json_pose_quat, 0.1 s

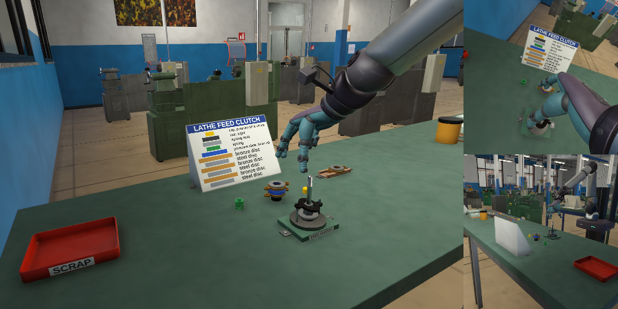R 512 -46 176, 10 30 -95, 96 -26 2, 84, tips 15 -3 124, 23 95 127, 6 97 126, -10 40 66, -21 39 60. Base. Camera 73 385 395, 80 -50 -32, -54 -84 -3
{"arm": {"position": [0.512, -0.046, 0.176], "rotation": [0.087, -0.784, -0.600, -0.132], "gripper": 0.084, "thumb": [0.015, -0.003, 0.124], "index": [0.023, 0.095, 0.127], "middle": [0.006, 0.097, 0.126], "ring": [-0.010, 0.040, 0.066], "little": [-0.021, 0.039, 0.060]}, "base": [0.000, 0.000, 0.000]}

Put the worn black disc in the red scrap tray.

{"arm": {"position": [0.506, -0.057, 0.175], "rotation": [0.071, -0.825, -0.545, -0.131], "gripper": 0.071, "thumb": [0.015, 0.004, 0.125], "index": [0.024, 0.091, 0.125], "middle": [0.006, 0.086, 0.126]}}
